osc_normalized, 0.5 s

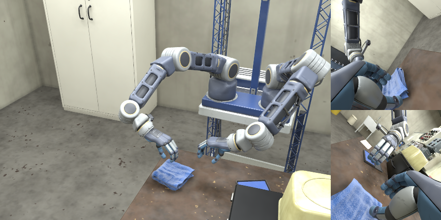R 818 -142 917, 0 32 -95, 13 94 32, 36, tips 13 15 104, 18 64 105, 3 64 105, -11 64 102. L 756 -15 912, 7 -36 -93, 5 93 -36, 36, tips 13 -15 105, 18 -63 105, 3 -64 105, -11 -64 102. Camera 1666 267 1618, -79 -39 -48, -44 90 -1

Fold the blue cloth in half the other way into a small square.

[-0.162, -0.350, 0.068, -0.162, -0.034, -0.072, 0.11, 0.000, 0.000, 0.000, 0.000, 0.000, 0.000, 0.000, 0.000, 0.000, 0.000, 0.000, 0.000, -0.029, 0.134, 0.086, 0.188, 0.071, 0.050, 0.11, 0.000, 0.000, 0.000, 0.000, 0.000, 0.000, 0.000, 0.000, 0.000, 0.000, 0.000, 0.000]
